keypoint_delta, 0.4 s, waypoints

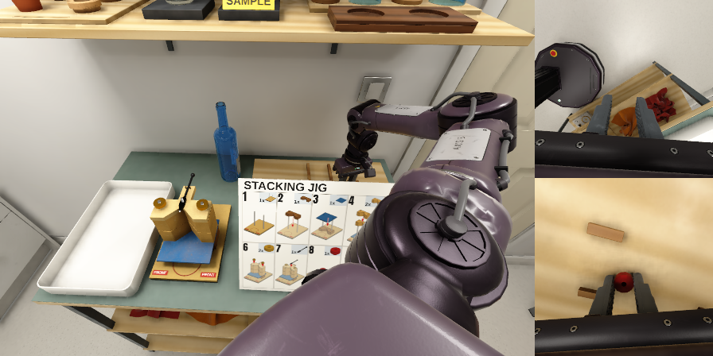R 276 638 577, 0 100 0, -96 0 -30, 24. L -433 481 -37, 0 100 0, -75 0 66, 30. Base. Head -49 46. Camera 1513, 0 72 69, 100 0 0

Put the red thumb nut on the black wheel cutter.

R497480499489499498510499503 L500500500
